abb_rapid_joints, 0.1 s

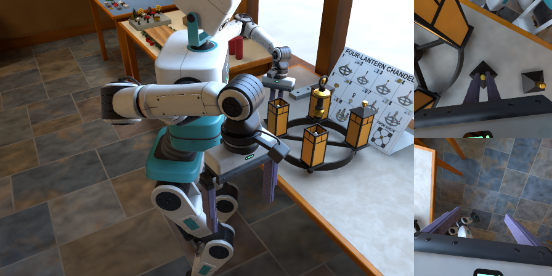R joints 31 126 -23 80 -61 106 -152, 234 -619 1145, 0 0 -100, -77 -64 0, 128. L joints 76 71 -88 128 -91 77 -53, 324 235 832, -7 -20 -98, -94 33 0, 16. Torso joints 324. Base. Camera 264 -1138 1701, -14 80 -59, 99 13 -5
T_ROB_R: MoveAbsJ [30.6,126.2,-23.0,80.5,-60.7,106.1,-152.1], vmax, fine, tool0;
T_ROB_R: g_MoveTo 128.0;
T_ROB_L: MoveAbsJ [76.2,70.8,-88.4,128.1,-90.8,76.6,-53.2], vmax, fine, tool0;
T_ROB_L: g_MoveTo 16.4;
Set_torso [324.5];
Set_base [0.0,0.0,0.0];

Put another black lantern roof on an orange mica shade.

T_ROB_R: MoveAbsJ [30.8,126.1,-23.3,80.7,-60.8,106.0,-152.0], vmax, fine, tool0;
T_ROB_L: MoveAbsJ [79.8,71.4,-86.5,129.3,-86.9,79.7,-51.5], vmax, fine, tool0;
T_ROB_L: g_MoveTo 0.3;
Set_torso [325.7];
Set_base [-0.1,0.0,0.0];
